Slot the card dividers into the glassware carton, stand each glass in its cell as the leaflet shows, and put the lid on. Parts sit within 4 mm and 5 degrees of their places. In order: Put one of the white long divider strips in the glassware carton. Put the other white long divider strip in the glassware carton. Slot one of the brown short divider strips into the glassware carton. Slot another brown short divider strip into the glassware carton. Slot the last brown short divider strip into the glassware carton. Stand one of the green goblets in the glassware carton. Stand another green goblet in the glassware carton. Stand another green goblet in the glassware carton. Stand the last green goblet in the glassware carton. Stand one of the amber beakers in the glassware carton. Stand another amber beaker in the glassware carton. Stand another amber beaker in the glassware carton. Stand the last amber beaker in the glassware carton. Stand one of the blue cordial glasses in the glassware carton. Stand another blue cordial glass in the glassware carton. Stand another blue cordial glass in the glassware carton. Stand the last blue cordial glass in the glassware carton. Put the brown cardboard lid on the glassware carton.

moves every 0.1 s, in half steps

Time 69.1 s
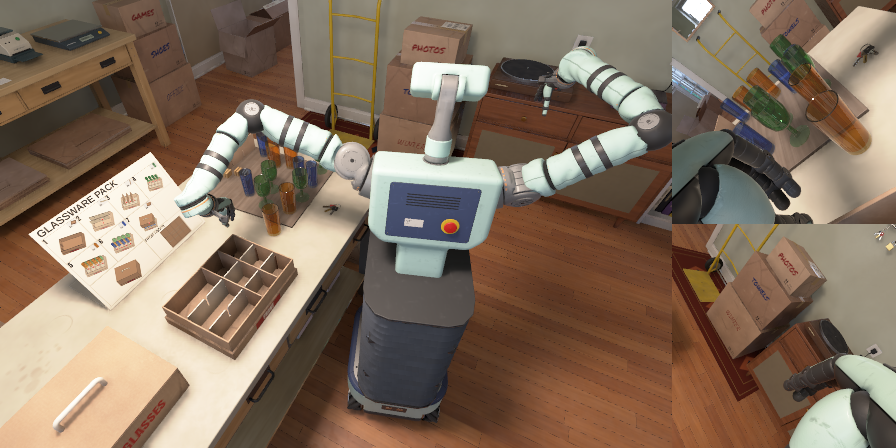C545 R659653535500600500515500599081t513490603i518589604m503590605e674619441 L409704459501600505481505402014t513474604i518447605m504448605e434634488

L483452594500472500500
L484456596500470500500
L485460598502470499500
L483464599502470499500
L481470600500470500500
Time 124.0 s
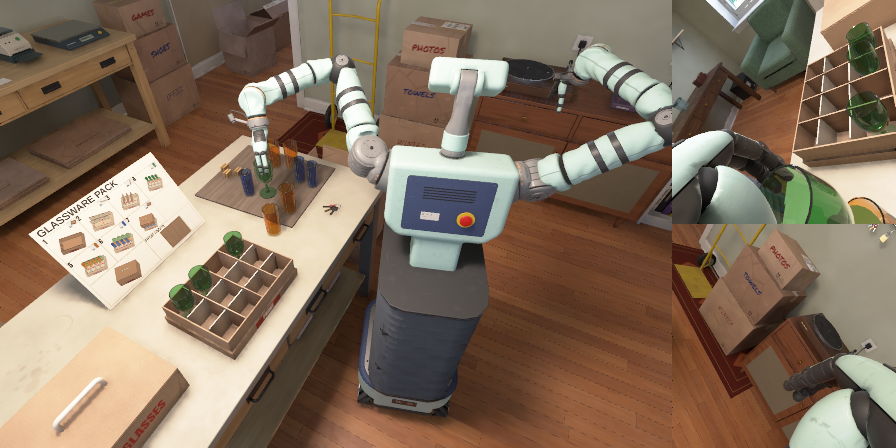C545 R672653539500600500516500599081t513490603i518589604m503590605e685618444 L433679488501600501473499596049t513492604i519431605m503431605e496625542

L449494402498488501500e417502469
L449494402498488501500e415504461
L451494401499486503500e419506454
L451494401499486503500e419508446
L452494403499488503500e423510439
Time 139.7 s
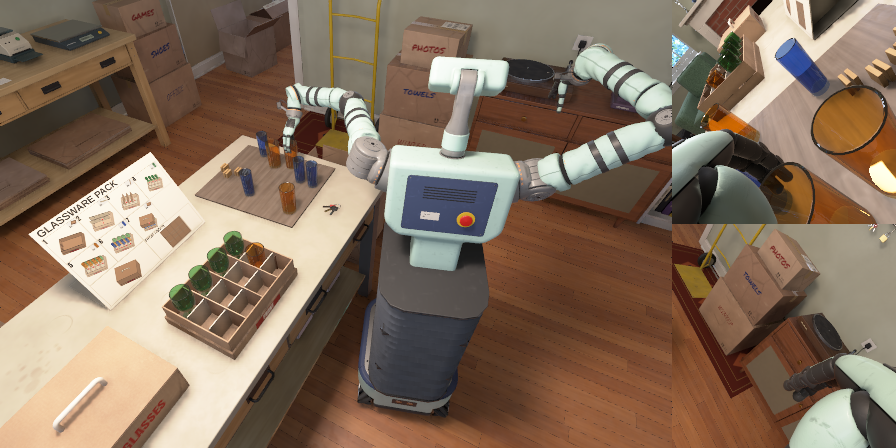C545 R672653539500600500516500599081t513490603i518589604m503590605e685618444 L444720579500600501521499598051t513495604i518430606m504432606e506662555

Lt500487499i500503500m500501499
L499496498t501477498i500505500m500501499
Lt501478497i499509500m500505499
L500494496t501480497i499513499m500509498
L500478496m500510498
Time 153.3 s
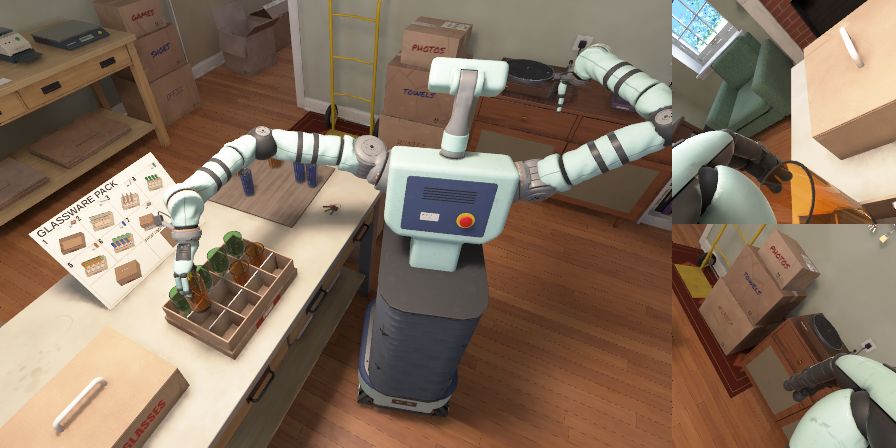C545 R671653539500600500516500599081t513490603i518589604m503590605e685618445 L404691387501600500495500600048t513491605i518429605m504430605e441647474

L501568502500500500500
L502580499
L501584497t500481497
L501576497
L502564499
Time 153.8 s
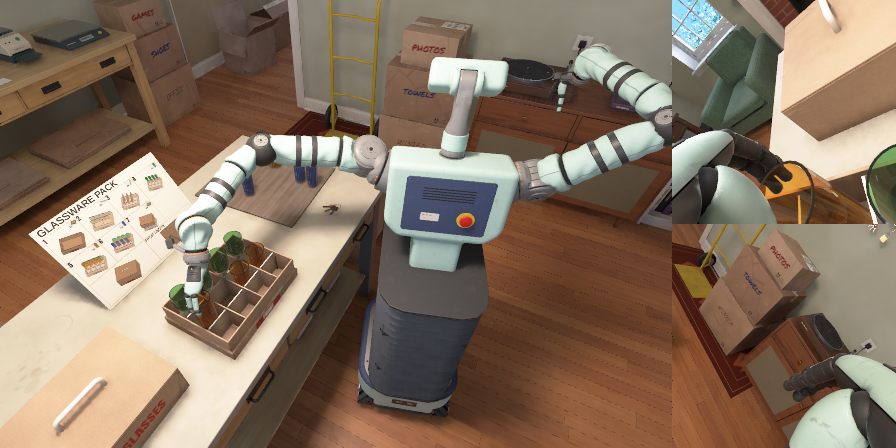C545 R671653539500600500516500599081t513490603i518589604m503590605e685618445 L404713388502600500496500600048t512491605i518429605m504430605e441652472

L502544499
L502526499
L502512499
L502506499
hold
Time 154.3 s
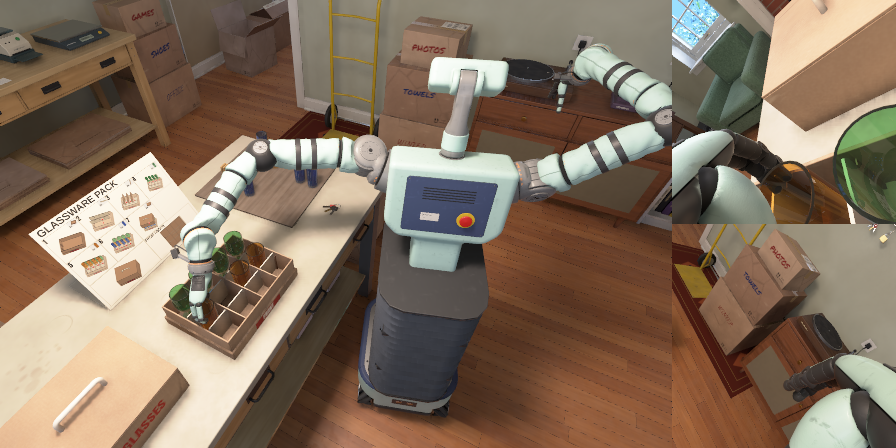C545 R671653539500600500516500599081t513490603i518589604m503590605e685618445 L404721388501600500496501600048t512491604i518430605m504430605e440655471

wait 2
L501500497t501485498i500510499m500505499
Lt500495500i500503500m500502500
Lt500501500i500499500m500499500
Lt500501500i500499500m500498500
Lt500502500i500498500m500498500
L500494500t500502500i500498500m500497500
L500476500t500506500i500494500m500495500
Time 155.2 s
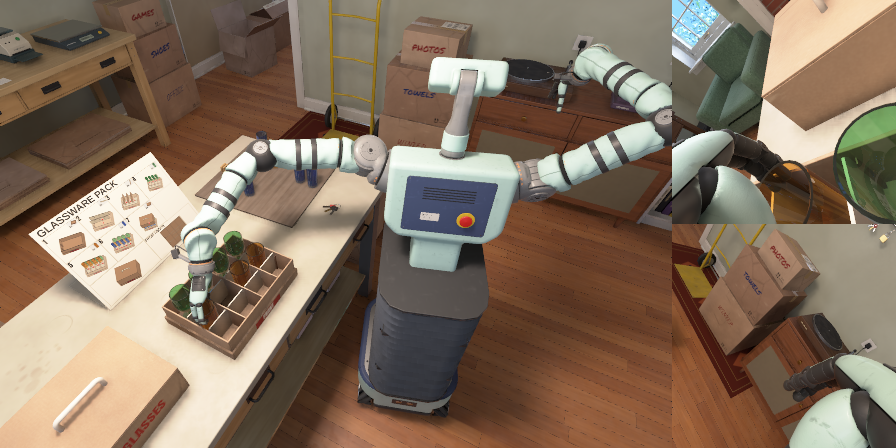C545 R671653539500600500516500599081t513490603i518589604m503590605e685618445 L404721388501600500496500600053t512493604i518427605m503428605e440655471

L500456500t501510500i500490500m500490500
L502432510500502500500t501513500i500488500m500488500
L504416527500506500500
L508426558500510500500
L512444585500514500500t500501500
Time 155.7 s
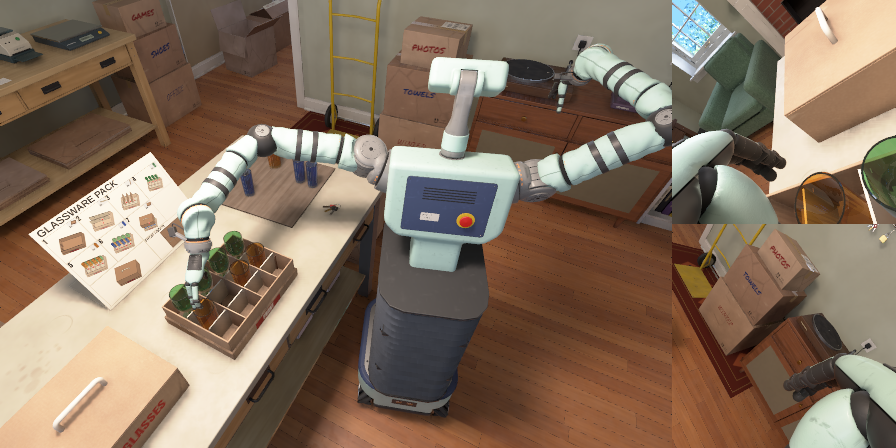C545 R671653539500600500516500599081t513490603i518589604m503590605e685618445 L404704395501600499500501600080t513507604i518413605m503415605e441646481

L514460600502516499500
L514472604501516497500
L512478605501516497500
L513480607502518499500
L514480604502516499500
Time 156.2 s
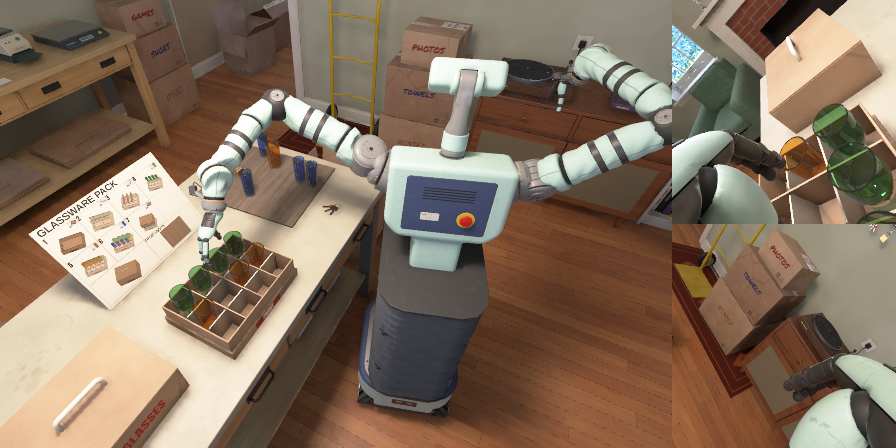C545 R671653539500600500516500599081t513490603i518589604m503590605e685618445 L408697424500600499516501599080t512507604i518414605m503415605e451633506

L514478604501516497500
L513480607502516499500
L513482607502516499500
L513484607501516497500e568482563
L513486607504516498500
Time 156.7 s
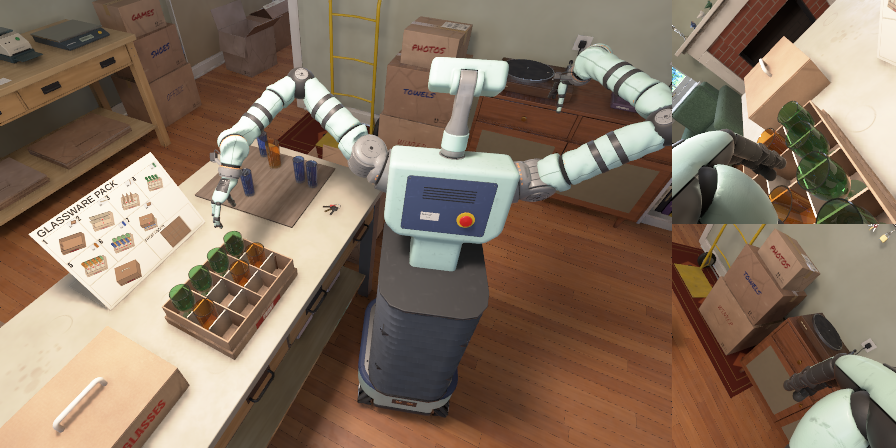C545 R672653539500600500516500599081t513490603i518589604m503590605e685618445 L411692453500600498531502595080t512507604i518414605m503415605e468627527

L511488608504518498500
L511490608502518499500
L513492607502516499500
L513494607502516499500e570506540
L512498609502516499500e569506534
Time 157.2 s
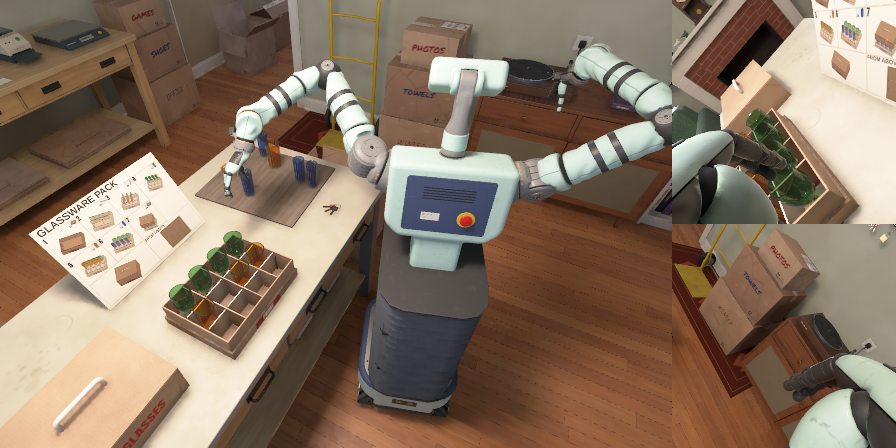C545 R672653539500600500516500599081t513490603i518589604m503590605e685618445 L415690484500600499546501589080t512507604i518414605m503415605e488628541

L512500609502516499500e565510529
L511500608502518499500e562518528
L511502608502518499500e555518523
L511506608502516499500e548516517
L513508607502516499500e544516514
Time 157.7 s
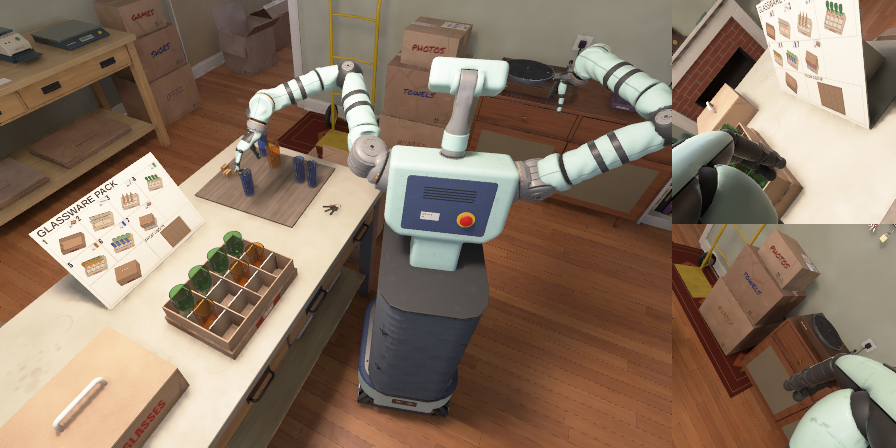C545 R672653539500600500516500599081t513490603i518589604m503590605e685618444 L418691514500600499559501581080t512507604i518414605m503415605e504633548

L513510607502516499500e537520513
L510512606502516499500e530520512
L510514606502518499500e524518509
L511516603502518499500e518524509
L511518603503516501500e513526509
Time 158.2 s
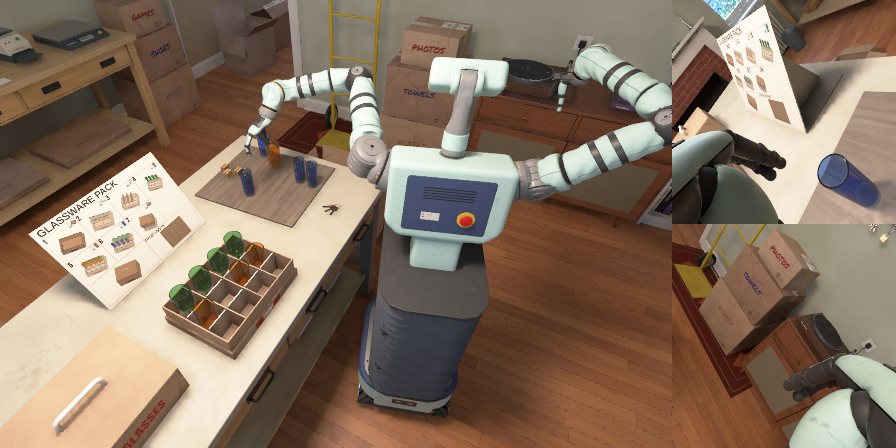C545 R672653539500600500516500599081t513490603i518589604m503590605e685618444 L422696544500600499571500570080t512507604i518414605m503415605e512639551

L512520605503516501500e504526509
L512524605502518499500e502530508
L511526603502518499500e493532508
L509532593503516501500e486536509
L506542579503514501500e484540508
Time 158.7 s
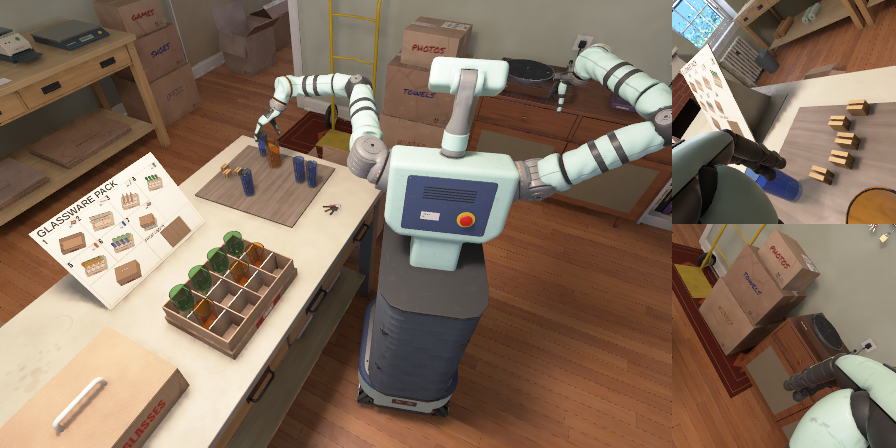C545 R672653539500600500516500599081t513490603i518589604m503590605e685618444 L425704572500600499581501558080t512507604i518414605m503415605e511648553

L504544551504510500500
L502540523504506498500
L500524504
hold
hold
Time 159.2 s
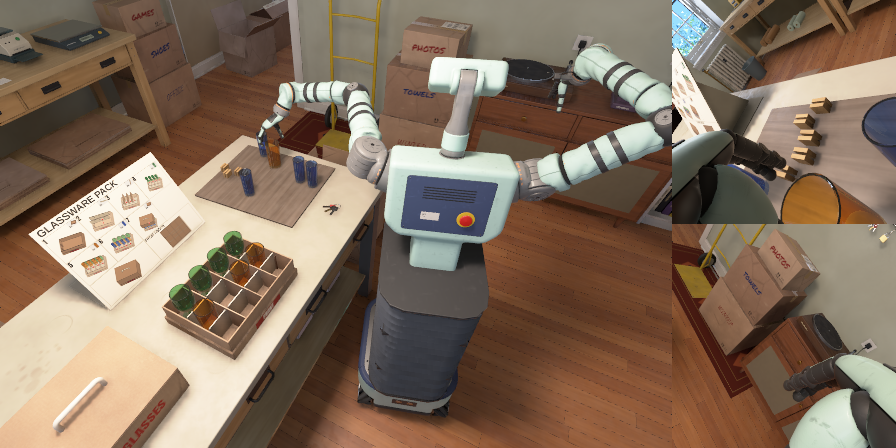C545 R672653539500600500516500599081t513490603i518589604m503590605e685618444 L426712580501600500584500554080t512507604i518414605m503415605e509654554

L499496498
L499500498t500497500i500502500m500502500
L497520499t500491500i500507500m500508500
L496538502t500488500i500511500m500512500
L496532500t500489500i500511500m500512500
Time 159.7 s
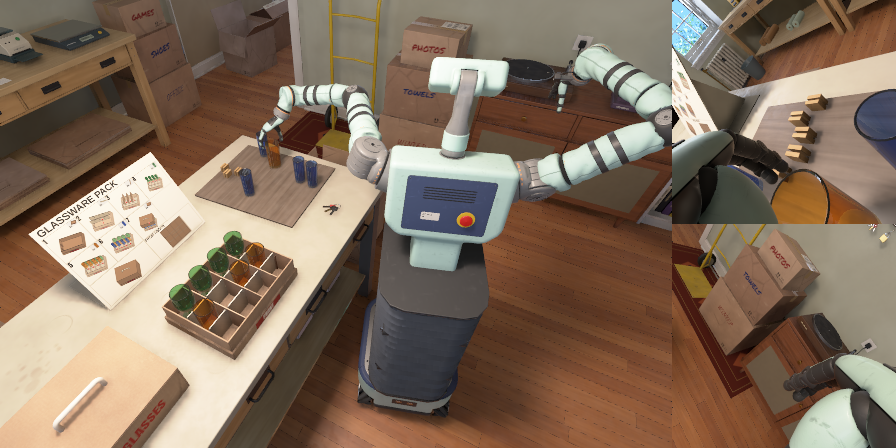C545 R672653539500600500516500599081t513490603i518589604m503590605e685618444 L426717580500600500584500554066t513499605i518421606m503421605e508657555

L499518498t500489500i500511500m500512500
L501506497t500488500i500511500m500512500
Lt500501500i500511500m500511500
Lt500496500i500501500m500500499
Lt501487499i499503500m500501499
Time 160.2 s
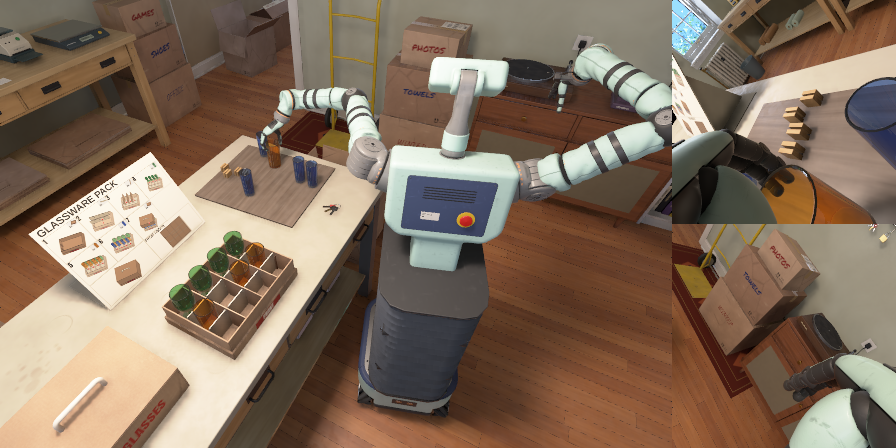C545 R672653539500600500516500599081t513490603i518589604m503590605e685618444 L425720580500600500584500554051t513496605i518432606m503433606e508659555

Lt501476498i499506499m500501499
Lt501478497i499510499m501505499
L500494496501500502500t501479497i499513498m501508498
L498482487501498502500t501481497
L498468477500496500500
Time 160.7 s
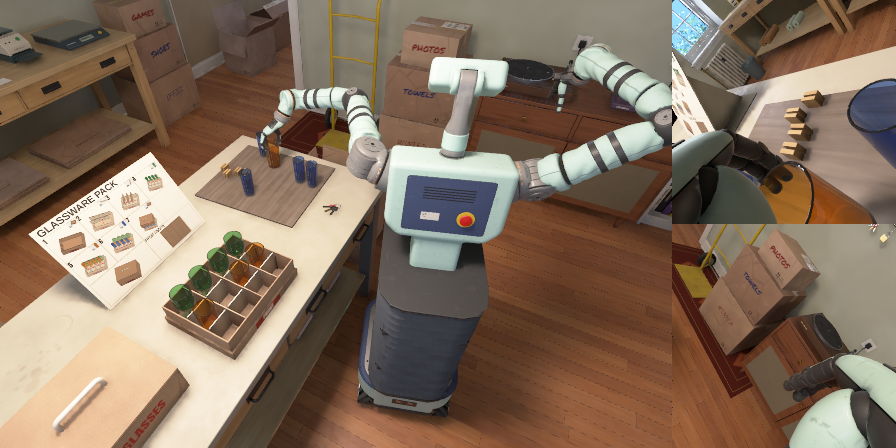C545 R672653539500600500516500599081t513490603i518589604m503590605e685618444 L425718579500600500584500555048t513491605i518430605m503430605e509658555

L496460449500490500500e507466497
L495458418500484500500e509458496
L494462403500480500500
L493468397500478500500
L492472395497478499500
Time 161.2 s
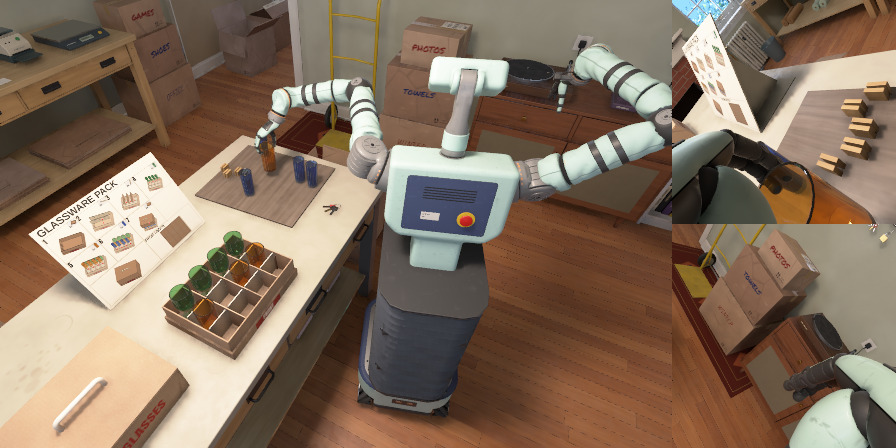C545 R672653539500600500516500599081t513490603i518589604m503590605e685618444 L424709559500600501575499566048t513492605i518430605m503431605e512649554

L491472396497478499500e493476494
L491472396498478501500e486474493
L492472395498478501500e483476492
L492470395500476500500e479480492
L492472395499476498500e474482492
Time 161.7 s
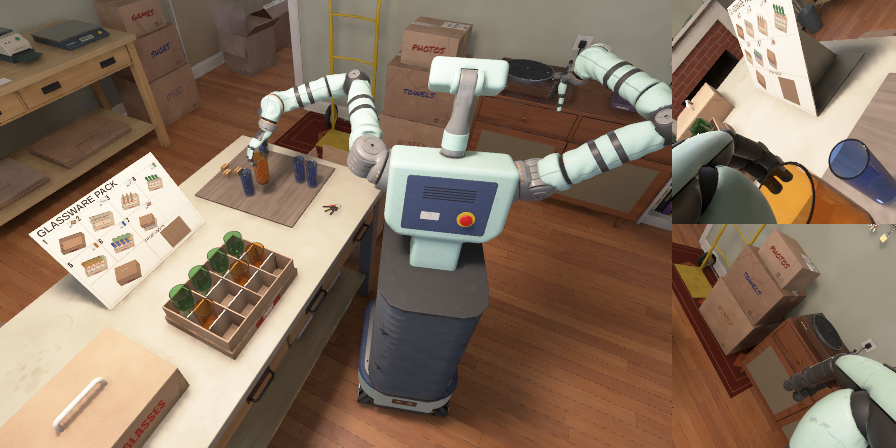C545 R672653539500600500516500599081t513490603i518589604m503590605e685618444 L422702530500600501559499581048t513492605i518430605m503431605e508641551

L492474393497478499500e467484491
L492472395498478501500e464482490
L492470395498478501500e461486488
L492470395498478501500t500480497i500512499m500507499e455486484
L491472396498478501500e449486480
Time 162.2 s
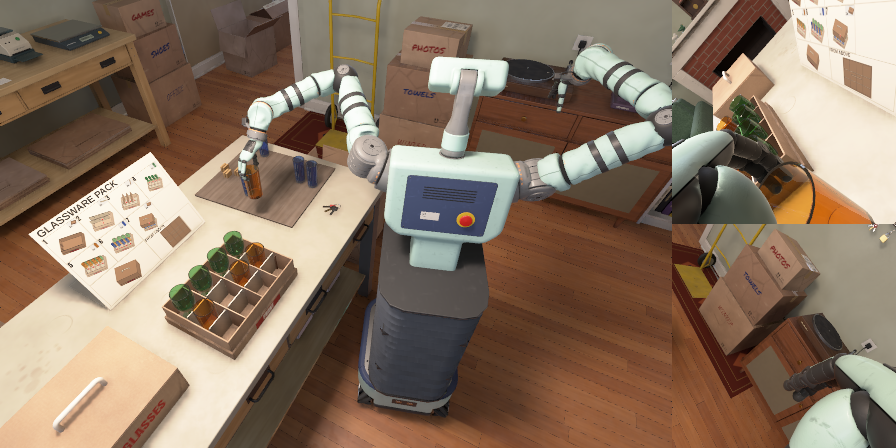C545 R672653539500600500516500599081t513490603i518589604m503590605e685618444 L420696505500600501543499590048t513492605i518430605m503431605e498635548

L493472397500478500500e448488478
L493470397500478500500e447490477
L493472397498478501500e442494472
L491474398498478501500e440492467
L491474396498478501500e436492459
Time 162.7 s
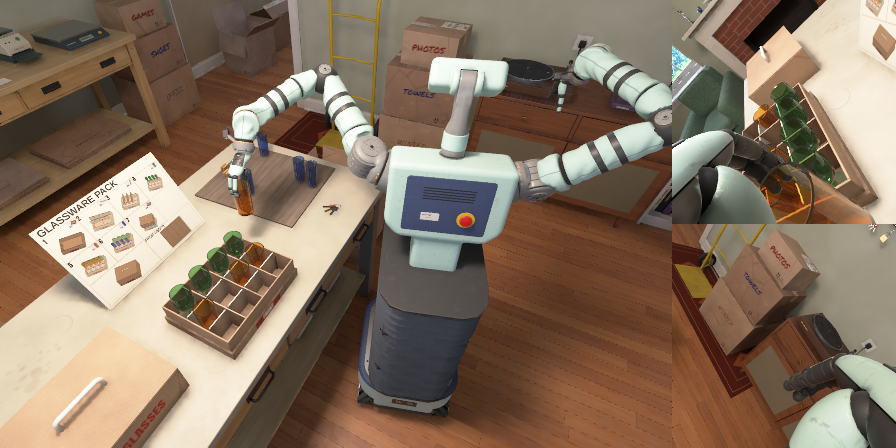C545 R672653539500600500516500599081t513490603i518589604m503590605e685618444 L417689474500600501521499598048t512491604i518430605m503430605e481632539

L492478393498478501500e435498456
L494486394498478501500e435502451
L494490394498478501500e436502444
L492492395500480500500
L492494395500480500500
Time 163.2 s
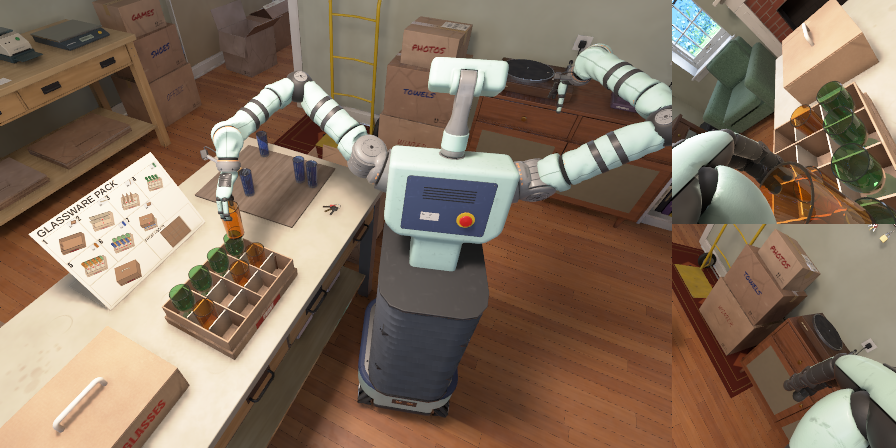C545 R671653539500600500516500599081t513490603i518589604m503590605e685618445 L415685444500600501500499600048t512491604i518430605m503430605e462631524

L494494394498478501500
L493494393498478501500
L492494393498478501500
L493496397498480501500
L494500403499480503500
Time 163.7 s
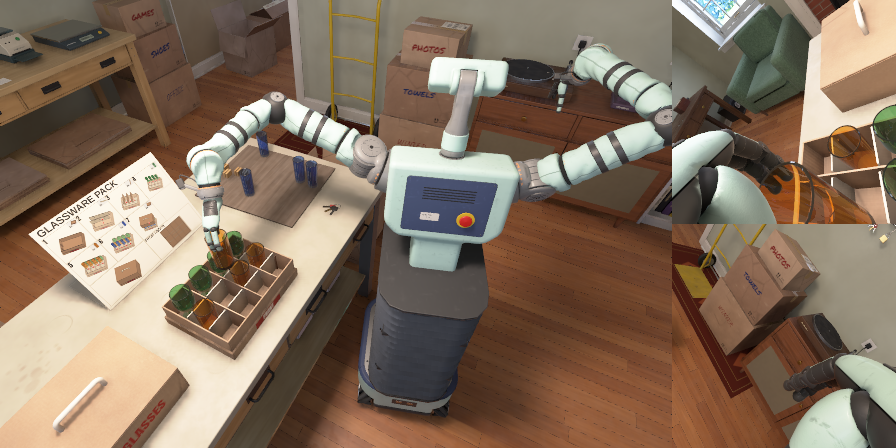C545 R671653539500600500516500599081t513490603i518589604m503590605e685618445 L413685416501600501479500598048t512491604i518430605m503430605e447637501

L494508426499484503500
L497512451499490503500
L498508477
L499500494
hold
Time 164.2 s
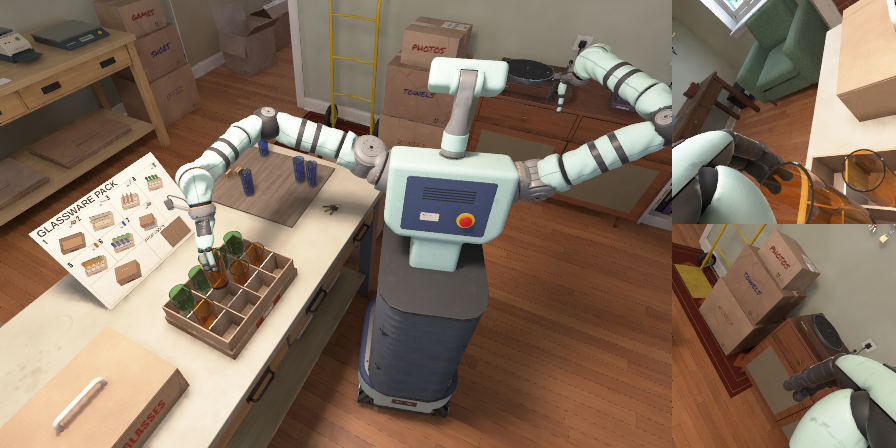C545 R671653539500600500516500599081t513490603i518589604m503590605e685618445 L412688404500600501470499596048t512491604i518430605m503430605e443641490

hold
L502510499499498498500
L501528502
L501550502
L502570499
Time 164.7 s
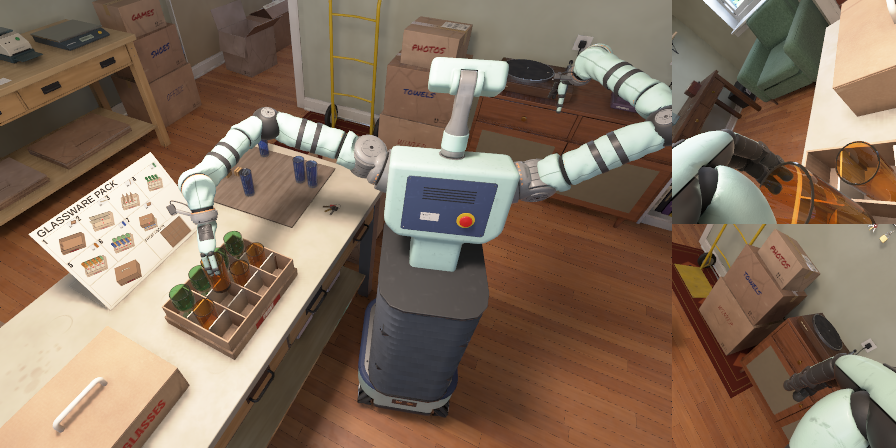C545 R671653539500600500516500599081t513490603i518589604m503590605e685618445 L412694404501600500470500595048t512491604i518430605m503430605e443641490

L502582499
L502582499
L502574499
L501564497
L501546497
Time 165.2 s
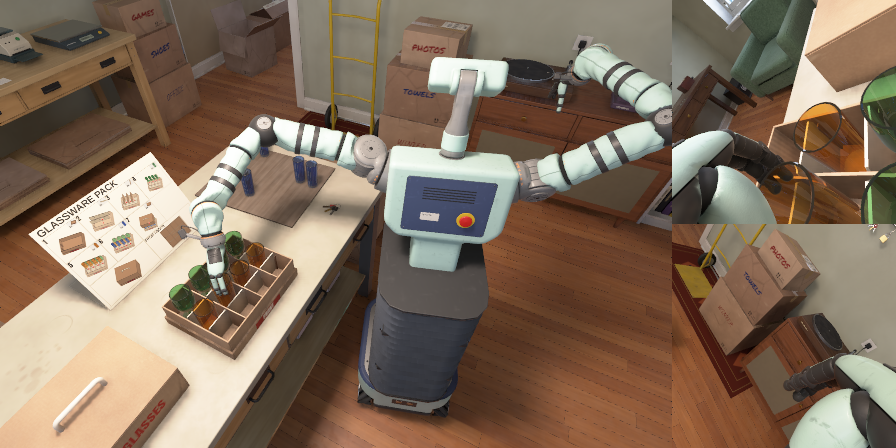C545 R671653539500600500516500599081t513490603i518589604m503590605e685618445 L412716405501600500470500595048t512491604i518430605m503430605e442645486

L502528499
L502512499
L502504499
hold
hold
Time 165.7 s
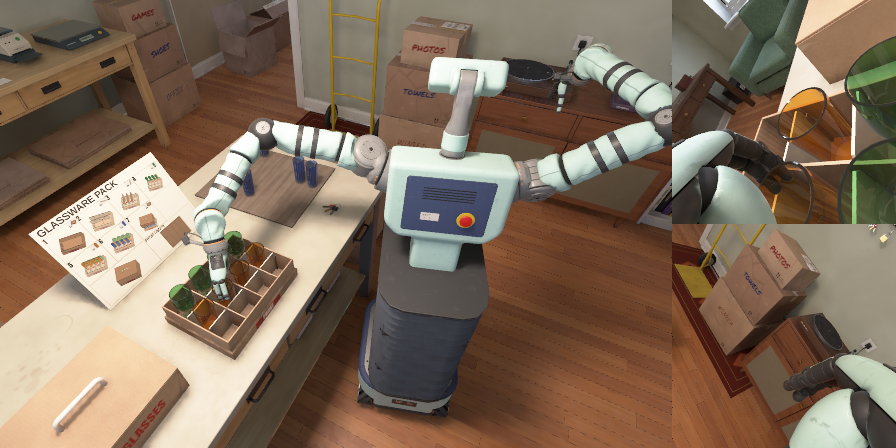C545 R671653539500600500516500599081t513490603i518589604m503590605e685618445 L413721405501600500470500595049t512491604i518430605m503430605e441646484

hold
L501500497t501490500i499506500m501504500
Lt500501500i500501500m500501500
Li500499500m500499500
Lt500501500i500498500m500498500
Lt500501500i500498500m500497500
L499494498t500502500i500497500m500497500
L499476498t500508500i500492500m500492500
L501456502500502500500
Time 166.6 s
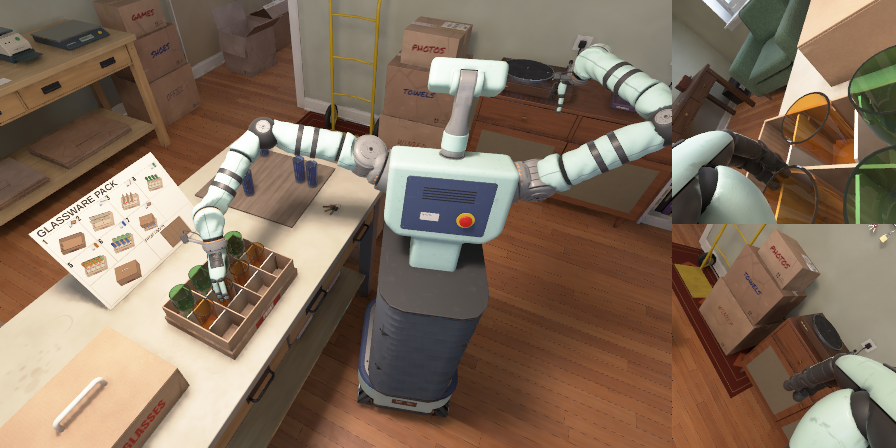C545 R671653539500600500516500599081t513490603i518589604m503590605e685618445 L412719405501600500470500595058t512496605i518425606m503426605e442646485

L503432512500506500500
L501416530500512500500t501502500i499499500
L501426559500518500500
L501446586500524500500
L501464599499528498500e546452582
